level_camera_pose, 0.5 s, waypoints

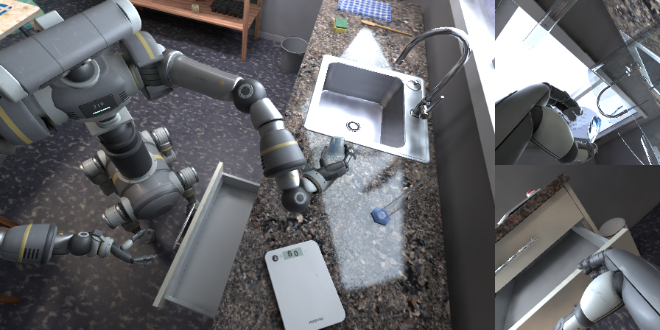R -291 907 226, 78 30 56, 52 20 -83, 81, tips 13 -10 103, 18 89 104, 3 90 105, -11 90 102, -24 88 86. L 293 581 420, 21 -6 98, -96 18 22, 40, tips 13 -13 104, 17 -65 105, 4 -66 105, -10 -62 103, -23 -61 91. Camera 1070, 5 85 53, 100 -6 0
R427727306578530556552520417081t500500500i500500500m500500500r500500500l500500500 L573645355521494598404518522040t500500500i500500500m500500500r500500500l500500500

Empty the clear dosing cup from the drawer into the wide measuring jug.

R434748309590524537533520408081 L573645354518481597403514521025t500488498i500507499m500503500r500503499
